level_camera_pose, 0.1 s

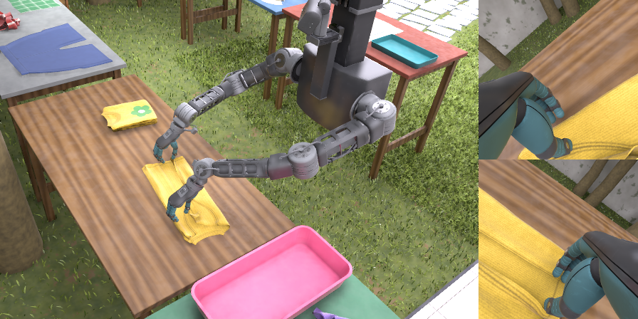R -232 1289 1555, 3 100 1, -87 3 -49, 32, tips 15 23 124, 21 71 125, 4 70 125, -12 71 122. L -147 1284 1228, 3 100 2, 87 -4 49, 32, tips 15 -23 124, 21 -70 125, 4 -70 125, -12 -71 121. Base. Camera 1335, 4 63 77, 100 -6 0
R442822639503600501413503451032t500500500i500500500m500500500r500500500 L463821557503600502587496549032t500500500i500500500m500500500r500500500 B500500500

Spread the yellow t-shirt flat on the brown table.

R440818638500600500413500451032m500501500 L462817556501600500587499549032t500501500
